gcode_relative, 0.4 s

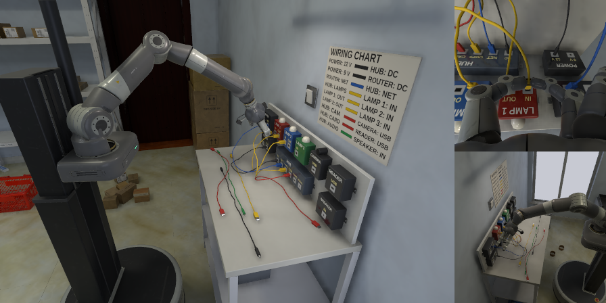R 753 317 179, 47 15 -87, -20 98 6, 5, tips 0 -18 158, 30 126 156, 0 10 161, -30 108 170. Camera 507 -860 671, 4 89 -45, 100 -4 -1

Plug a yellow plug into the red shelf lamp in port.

G91 G1 X9.8 Y2.5 Z-2.7 A0.0 B0.0 C0.0 S0.0
